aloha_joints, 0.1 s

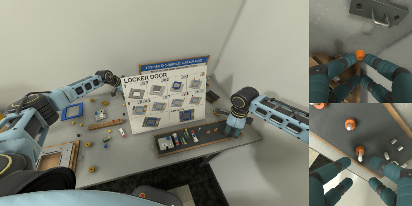R joints 74 47 -91 90 73 -90 65, 485 -282 60, -8 -24 -97, 94 -34 0, 27, tips 19 -21 131, 19 22 131, -19 21 131, -19 -21 131. L joints 56 50 -69 66 -89 40 61, 655 306 54, 54 -35 -77, 54 84 0, 9, tips 19 12 131, 19 -13 131, -19 -7 130, -19 6 130. Torso joints 767. Base. Camera 130 20 611, 61 16 -78, 25 -97 0
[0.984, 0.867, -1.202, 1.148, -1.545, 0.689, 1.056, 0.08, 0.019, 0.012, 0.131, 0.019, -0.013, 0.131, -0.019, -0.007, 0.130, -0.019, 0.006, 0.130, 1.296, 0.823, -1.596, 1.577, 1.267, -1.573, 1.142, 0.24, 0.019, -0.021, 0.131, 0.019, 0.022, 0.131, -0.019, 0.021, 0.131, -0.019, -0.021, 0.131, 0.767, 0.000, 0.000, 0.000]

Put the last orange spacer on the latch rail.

[1.109, 0.938, -1.188, 1.305, -1.572, 0.843, 1.159, 0.00, 0.019, 0.009, 0.130, 0.019, -0.007, 0.129, -0.019, -0.004, 0.129, -0.019, 0.003, 0.129, 1.315, 1.045, -1.548, 1.702, 1.367, -1.551, 1.314, 0.25, 0.018, -0.022, 0.131, 0.019, 0.022, 0.131, -0.019, 0.022, 0.132, -0.019, -0.022, 0.131, 0.767, 0.000, 0.000, 0.000]
